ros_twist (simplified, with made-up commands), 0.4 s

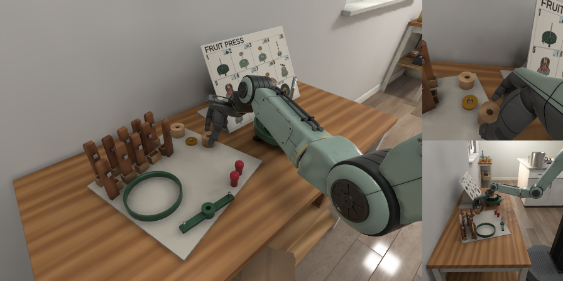R 722 -169 49, 19 29 -94, 85 -52 1, 36, tips 19 18 149, 19 94 150, 8 53 90, -13 48 80. Base. Camera 231 245 518, 60 -51 -61, -66 -75 -1

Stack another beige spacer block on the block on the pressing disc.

twist: {linear: {x: 0.000, y: 0.000, z: -0.022}, angular: {x: 0.00, y: 0.01, z: -0.01}}
gripper: {position: 0.027}
thumb: {thumb_x: 0.000, thumb_y: 0.006, thumb_z: 0.000}
index: {index_x: 0.000, index_y: -0.016, index_z: 0.000}
middle: {middle_x: 0.000, middle_y: 0.000, middle_z: 0.000}
ring: {ring_x: 0.000, ring_y: 0.000, ring_z: 0.000}
cmd_vel: {linear: {x: 0.000, y: 0.000}, angular: {z: 0.000}}
